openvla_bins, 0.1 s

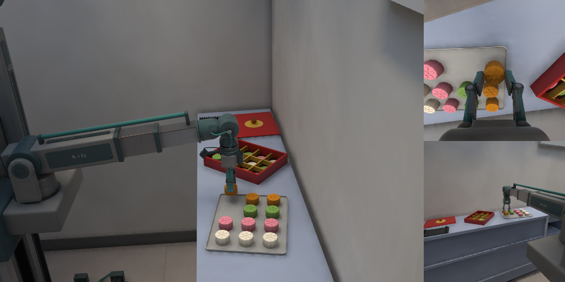R 69 155 1656, 7 90 44, 17 -44 88, 42. Base. Camera 938, -6 -90 -44

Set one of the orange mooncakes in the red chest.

127 117 142 128 128 128 107 128 128 128
